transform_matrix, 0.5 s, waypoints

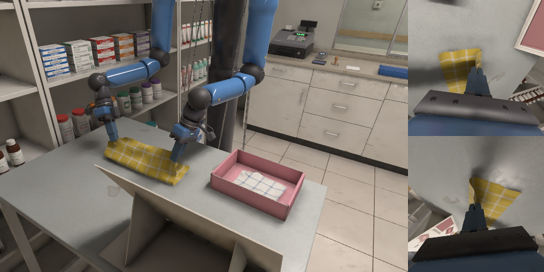R 480 -172 903, 23 48 -84, -88 -26 -39, 2. L 468 111 912, 32 -21 -92, 93 -11 35, 2. Base. Camera 1089 553 1439, -76 -41 -50, -50 87 4
right matrix: 0.413 -0.880 0.234 0.480 -0.835 -0.263 0.483 -0.172 -0.364 -0.395 -0.844 0.903; gripper: 0.002
left matrix: 0.177 0.931 0.319 0.468 0.971 -0.113 -0.209 0.111 -0.159 0.347 -0.924 0.912; gripper: 0.002
base: 0.000 0.000 0.000

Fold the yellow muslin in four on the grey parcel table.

right matrix: 0.539 -0.757 0.369 0.448 -0.829 -0.401 0.389 -0.172 -0.146 -0.516 -0.844 0.876; gripper: 0.000
left matrix: 0.233 0.855 0.463 0.431 0.970 -0.171 -0.173 0.110 -0.068 0.490 -0.869 0.880; gripper: 0.000
